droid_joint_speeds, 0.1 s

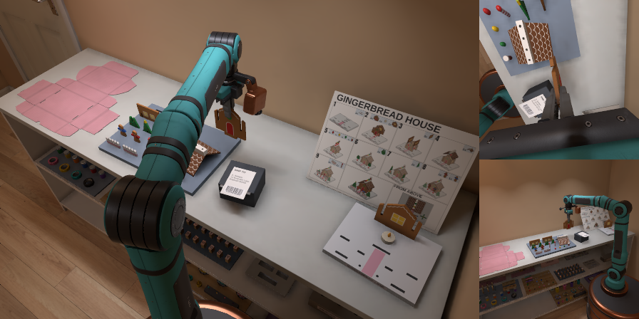R joints -2 -1 95 0 86 112, 651 21 217, 0 0 -100, 94 -35 0, 5. Camera -227 -277 959, 66 21 -72, 25 -97 -5

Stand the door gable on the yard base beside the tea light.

[0.45, -0.17, 0.16, 0.02, 0.03, -0.42, 1.00]
